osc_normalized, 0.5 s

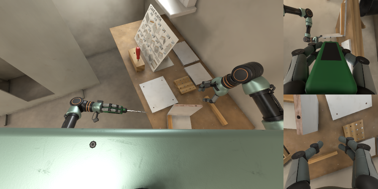R 392 -340 196, 8 20 -98, 99 12 10, 39, tips 0 -29 145, 12 28 147, -12 28 146. L 315 129 142, -10 -99 -6, 12 5 -99, 35, tips 0 26 145, 12 -26 146, -12 -26 146. Base. Camera 114 0 786, 42 0 -91, 1 -100 0

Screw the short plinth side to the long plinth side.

[-0.306, -0.148, -0.297, -0.258, 0.091, -0.169, 0.37, 0.000, 0.000, 0.000, 0.000, 0.000, 0.000, 0.000, 0.000, 0.000, 0.048, -0.113, -0.202, -0.066, 0.135, 0.087, 0.68, 0.000, 0.000, 0.000, 0.000, 0.000, 0.000, 0.000, 0.000, 0.000, 0.000, 0.000, 0.000]
